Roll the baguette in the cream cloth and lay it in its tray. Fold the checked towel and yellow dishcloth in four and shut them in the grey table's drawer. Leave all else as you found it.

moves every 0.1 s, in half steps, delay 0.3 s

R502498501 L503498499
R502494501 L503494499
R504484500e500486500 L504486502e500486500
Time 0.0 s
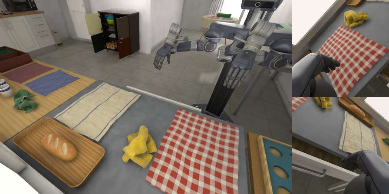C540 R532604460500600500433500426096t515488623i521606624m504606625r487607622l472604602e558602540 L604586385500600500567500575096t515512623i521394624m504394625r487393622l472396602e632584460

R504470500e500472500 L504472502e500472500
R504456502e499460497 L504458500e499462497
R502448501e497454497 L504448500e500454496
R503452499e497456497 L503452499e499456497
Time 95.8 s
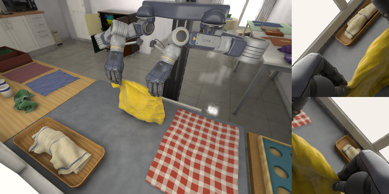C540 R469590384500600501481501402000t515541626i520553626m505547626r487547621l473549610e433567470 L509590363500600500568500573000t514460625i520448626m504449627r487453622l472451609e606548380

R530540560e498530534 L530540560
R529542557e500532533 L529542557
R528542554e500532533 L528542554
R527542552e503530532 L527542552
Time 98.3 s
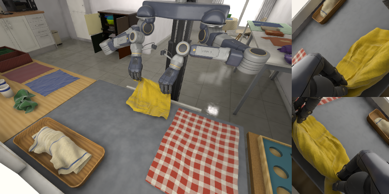C540 R491611426509598519482521404000t516541626i523552626m505547626r487547621l473549610e433583487 L527613398505599510568489572000t514460625i520448626m504449627r487453622l472451609e616560382

hold
hold
R495504491 L501504494
R489510480 L498510486
R483520464 L494518473
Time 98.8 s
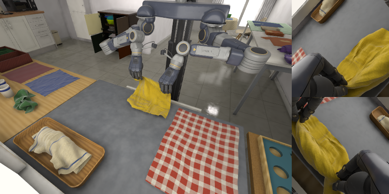C540 R492610427511597522482523404000t516542626i523552626m505547626r487547621l473549610e433583486 L527613398505599511568488572000t514460625i520448626m504449627r487453622l472451609e616559382

R477530450 L492526464
R472538441 L493534457
R470542440e505506489 L493538457e501514503
R471546443e506506487 L492540459e499512502
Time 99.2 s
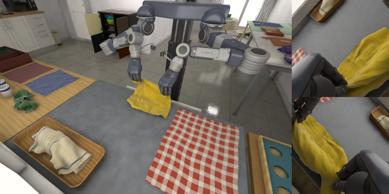C540 R490613422511597522482524404000t516542626i523552626m505547626r487547621l473549610e434584486 L526615395505599511568488572000t514460625i520448626m504449627r487453622l472451609e617561383

R470546445e508510486 L493540462
R474548451500500500500e512512483 L494540464503500497500
R476546456503500499500e511508481 L495540467510500493500
R479542464506500496500 L495538472518500490500
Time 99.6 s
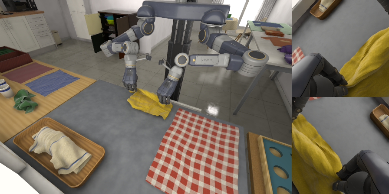C540 R483622409511597522482524405000t516542626i523552626m505547626r487547621l473549610e435585484 L524624386505599512568488572000t514460625i520448626m504449627r487453622l472451609e617564383

R484536473510500493500 L497534477523500488500
R488524483509500495500 L498524484520500489500
R491514491506500496500 L501514492515500491500
R495506498 L503506497
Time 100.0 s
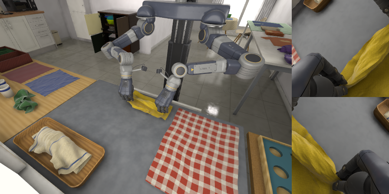C540 R479632399513596525483527405000t516542626i523552626m505547626r487547621l473549610e437587479 L522632379510598519568479571000t514460625i520447626m504449627r487453622l472451609e614567383

hold
hold
Rt501525490m500494496 Lt503476490
Rt500515494i497493497m499500498r500505501l499504500 L504500502501500498500t502485494i501507497m500503497r500494500l499495501
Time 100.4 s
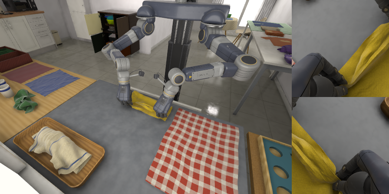C540 R477636397516594531485533407000t516542626i524552626m505547626r487547621l473549610e439588476 L522636377515594530566468568000t514460625i520447626m504449627r487453622l472451609e610568382

Rt499497498i499506499m499511500r500511501l498514501 Lt501502498i501494499m500489500r499483502l498485501
Rt499484499i499515499m500519500r499520501l499520500 Lt501515500i501486500m500483499r500481501l500479500
Rt500481499i499516499m500518501r500514500l500519500 L504500502t500518500i500485499m501485499r500484499
Ri498515499m500513500r501508499l501510499 Lt500516500i500487499m501487499r501490499
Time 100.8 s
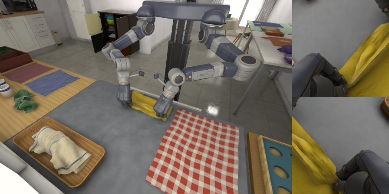C540 R477636397516594530485533407000t516542626i523552626m504548626r487548621l473549610e439588476 L522636377515594530566467568000t514460625i520447626m504449627r487452622l472450610e610568382

Rt500493500i498510500r501506499l501505499 Lt500506500m501489500r501494499l501496499
Ri499507500m500504500 Lt500501500i500493500r501498500
Rm500503500 Lm500493501
hold
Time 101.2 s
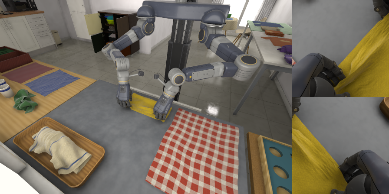C540 R477636397516594530484533407026t515525624i521566625m504566626r487565622l472570610e439588477 L522636377516594530566467568025t515475625i521434625m504435624r487432622l472430610e610568382

Ri500504501 Lm499495502
Li499497501
hold
Li500498502m499496503
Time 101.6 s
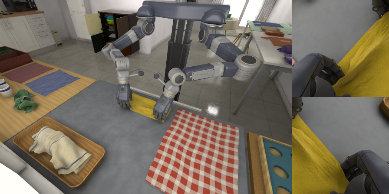C540 R477636397516594530485532407031t515524625i520570624m504570625r488570621l472572609e439588477 L522636377515594530566467568031t515476625i521430624m505430624r488430622l473428609e610568382

Ri501503501m501501500 Li500499501
R500500500 L500502500m500496503
R499496497i501503502 L498498499
R497486492m500499501 L496488494
R495472487m499499500 L494474489
R494450484i500499500 L493450486i500502500m500499500e494470493
R492432488497500501500i500497499m500499500 L495432487497500501500m500504499e493460492
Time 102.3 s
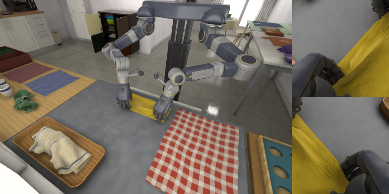C540 R477636397516594530484533407032t515524625i521571625m505571625r488570621l472572609e439588476 L522635376516594530566467568031t515476625i521429626m504430626r488430622l473428609e610568382

R488426492489502506500 L499426487489500506500m500504498e508464497
R485432500480502511500 L509432491480500511500e525466503
R480448511471502515500 L519448491469498515500e546476510
R480466515465502519500i500499500 L525464494464498517500m500501500
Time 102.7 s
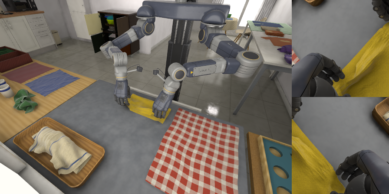C540 R475626393515594530484532407032t515524625i521572626m504570625r488570621l472572609e437582473 L521626373515594530566468568032t515476625i521430626m504427627r488430622l473428609e609562381

R484480515471502515500 L521478496471498515500
R491488511480502511500 L514488498480498511500
Re495502515
R499500502497500501500 L502500501497500501500
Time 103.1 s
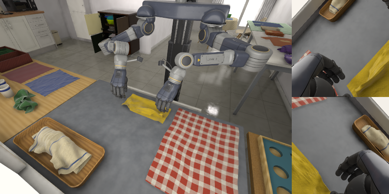C540 R470615393505599509480510403031t515524625i521570626m504569626r488570621l472572609e434581480 L523615369505599509567490573030t515476625i521431626m504430625r488430622l473428609e618557383

hold
hold
hold
B495501500
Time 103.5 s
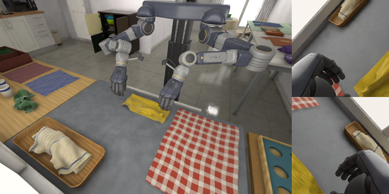C540 R469613394500600500479500402031t515524625i521569626m504569626r488570621l472572609e433582485 L525613368500600500567500574030t515476625i521431626m504431625r488430622l473428609e622558384

B487503500
B478505501
B469507501
B461509501
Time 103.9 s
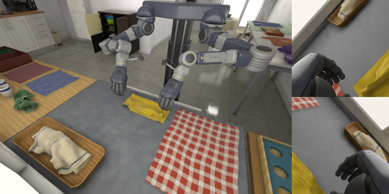C540 R469614395500600500479501402031t515524625i521569626m504569626r488570621l472572609e433582485 L526614369500600500567499574030t515476625i521431626m504431625r488430622l473428609e623558385

B454511501
B448512501
B442513501
B438514501
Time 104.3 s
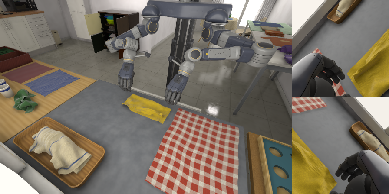C540 R479613407500600500480500402031t515524625i521569626m504569626r488570621l472572609e442582495 L536613381500600500567500574030t515476625i521431626m504431625r488430622l473428609e631558395

B436515501
B434516501
B433516502
B434515502
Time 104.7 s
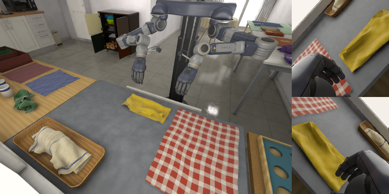C540 R497613427500600500480500402031t515524625i521569626m504569626r488570621l472572609e458582514 L553613402500600500567500575030t515476625i521431626m504431625r488430622l473428609e648558415

B436514501
B439514501
B444513501
B450512501
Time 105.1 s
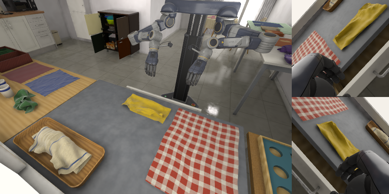C540 R516613450500600500480500402031t515524625i521569626m504569626r488570621l472572609e477582537 L573613425500600500566500575030t515476625i521431626m504431625r488430622l473428609e667558438

B456510501
B463508501
B471507501
B480505500
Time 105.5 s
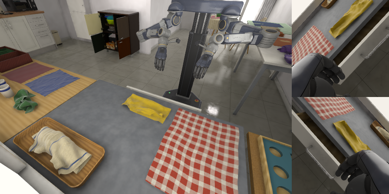C540 R532613468500600500481500402031t515524625i521569626m504569626r488570621l472572609e493582556 L589613444500600500566500575030t515476625i521431626m504431625r488430622l473428609e684558459

B490502500
hold
hold
hold
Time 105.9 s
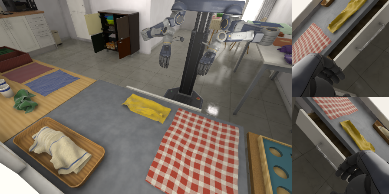C540 R540613478500600500481500402031t515524625i521569626m504569626r488570621l472572609e502582566 L597613453500600500566500575030t515476625i521431626m504431625r488430622l473428609e693558469

hold
hold
hold
hold
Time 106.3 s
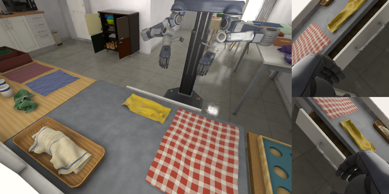C540 R539614477500600500481500402031t515524625i521569626m504569626r488570621l472572609e502582567 L596614452500600500566500575030t515476625i521431626m504431625r488430622l473428609e693558470

hold
R498510490496502500500t500494500i500507500m500507500r500507500l500507500
R495522476490506502500
R491542456484510506500
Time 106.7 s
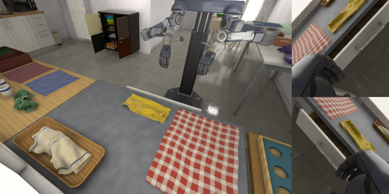C540 R540613477500600500481500402031t515524625i521569626m504569626r488570621l472572609e502582567 L596613452500600500566500575030t515476625i521431626m504431625r488430622l473428609e693558470

R486558439479514508500
R481568430474518508500t500499500e532546482
R480574427474518510500e538548480
R482576428472518509500e547554478
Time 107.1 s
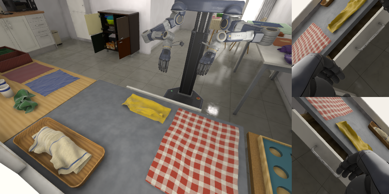C540 R538620469497600492476491403043t515518625i521576626m504576626r488577621l472579609e505586566 L596613453500600500566500575030t515476625i521431626m504431625r488430622l473428609e693558470

R485580432472518509500e555556476 L501498503
R488586440474516508500e557552475
R488588449479514508500e557544475
R492584465484508506500e550534481
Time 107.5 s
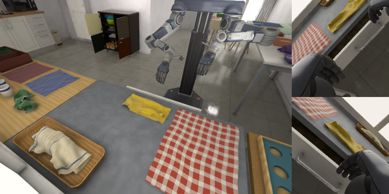C540 R533636453488596474464471411044t515518625i521576626m504576626r488577621l472579609e513596562 L596613452500600500566500575030t515476625i521431626m504431625r488430622l473428609e693558470

R496580480492504503500e540526485
R497568492e530518487
R498554499e522512490
R499538502e516506494
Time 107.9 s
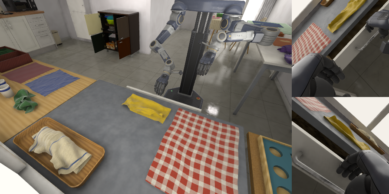C540 R531655442481591463459459419044t515518625i521576626m504576626r488577621l472579609e524605557 L596613452500600500566500575030t515476625i521431626m504431625r488430622l473428609e693558470

R499524502
R499510502
Rl500498500
hold
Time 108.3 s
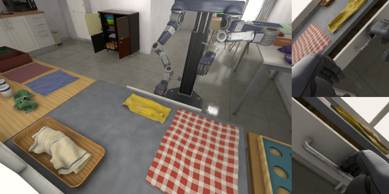C540 R530666441481591463459458419044t515518625i521576626m504576626r488577621l472580609e529608555 L596613452500600500566500575030t515476625i521431626m504431625r488430622l473428609e693558470

Rl500497501
R502498505l500496501
R505498509
R508500517l501495500
R517500536
R529500557
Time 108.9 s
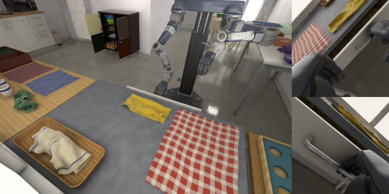C540 R530666441481591463459458419044t515518625i521576626m504576626r488577621l472581609e530609555 L596613452500600500566500575030t515476625i521431626m504431625r488430622l473428609e693558470

R539500579i499496500l500491501e511532569
R546500593r500498500l500490501e518536583
R549500599i499495499l500489501e529538590
R549500599i499494499l500488501e537534593
